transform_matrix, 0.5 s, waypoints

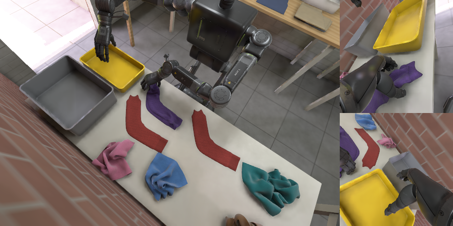R 446 -396 201, 0 0 -100, 92 39 0, 96, tips 15 -13 123, 21 106 124, 4 106 125, -13 107 122, -28 105 102. L 376 -172 15, 1 -1 -100, -63 77 -2, 75, tips 15 -2 124, 21 -92 125, 4 -92 125, -12 -92 122, -27 -92 108. Base. Camera 828 231 892, -38 -20 -90, -59 80 7
right matrix: -0.395 0.919 -0.001 0.446 0.919 0.395 0.001 -0.396 0.001 -0.001 -1.000 0.201; gripper: 0.096; thumb: 0.015 -0.013 0.123; index: 0.021 0.106 0.124; middle: 0.004 0.106 0.125; ring: -0.013 0.107 0.122; little: -0.028 0.105 0.102
left matrix: -0.774 -0.633 0.009 0.376 -0.633 0.774 -0.013 -0.172 0.001 -0.016 -1.000 0.015; gripper: 0.075; thumb: 0.015 -0.002 0.124; index: 0.021 -0.092 0.125; middle: 0.004 -0.092 0.125; ring: -0.012 -0.092 0.122; little: -0.027 -0.092 0.108
base: 0.000 0.000 0.000

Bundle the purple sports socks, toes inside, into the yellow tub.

right matrix: -0.395 0.919 -0.001 0.446 0.919 0.395 0.001 -0.396 0.002 0.000 -1.000 0.201; ring: -0.013 0.106 0.122
left gripper: 0.085; thumb: 0.015 0.003 0.124; index: 0.021 -0.097 0.125; middle: 0.004 -0.097 0.125; ring: -0.012 -0.097 0.122; little: -0.027 -0.098 0.106
